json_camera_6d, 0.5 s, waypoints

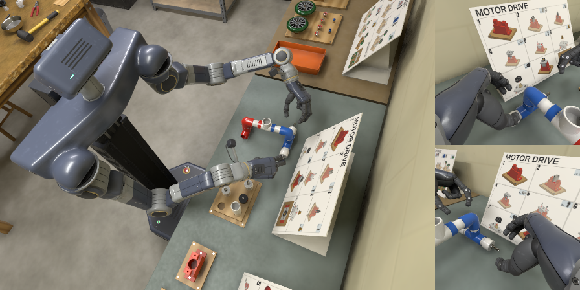R 202 55 1061, 42 -12 90, 90 -6 -42, 47, tips 15 15 124, 24 78 125, 6 77 125, -10 40 66, -22 39 60. L 303 -110 1112, -11 85 51, -74 -41 53, 47, tips 15 -16 124, 24 -78 125, 7 -78 125, -10 -40 66, -21 -39 60. Base. Camera 1072, -16 -47 -87
{"right": {"position": [0.202, 0.055, 1.061], "rotation": [-0.103, -0.991, -0.080, 0.904, -0.060, -0.424], "gripper": 0.047, "thumb": [0.015, 0.015, 0.124], "index": [0.024, 0.078, 0.125], "middle": [0.006, 0.077, 0.125], "ring": [-0.010, 0.040, 0.066], "little": [-0.022, 0.039, 0.060]}, "left": {"position": [0.303, -0.110, 1.112], "rotation": [-0.668, 0.318, -0.673, -0.736, -0.414, 0.535], "gripper": 0.047, "thumb": [0.015, -0.016, 0.124], "index": [0.024, -0.078, 0.125], "middle": [0.007, -0.078, 0.125], "ring": [-0.010, -0.040, 0.066], "little": [-0.021, -0.039, 0.060]}, "base": [0.000, 0.000, 0.000]}

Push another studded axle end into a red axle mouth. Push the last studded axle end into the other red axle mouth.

{"right": {"position": [0.130, 0.063, 1.013], "rotation": [-0.535, -0.746, 0.396, 0.672, -0.660, -0.334], "gripper": 0.048, "thumb": [0.015, 0.015, 0.124], "index": [0.024, 0.077, 0.125], "middle": [0.006, 0.078, 0.125], "ring": [-0.010, 0.040, 0.066], "little": [-0.021, 0.039, 0.060]}, "left": {"position": [0.248, -0.077, 1.053], "rotation": [-0.969, 0.216, -0.121, -0.232, -0.626, 0.745], "gripper": 0.047, "thumb": [0.015, -0.016, 0.124], "index": [0.024, -0.077, 0.125], "middle": [0.007, -0.078, 0.125], "ring": [-0.010, -0.040, 0.066], "little": [-0.021, -0.039, 0.059]}, "base": [0.000, -0.001, 0.000]}
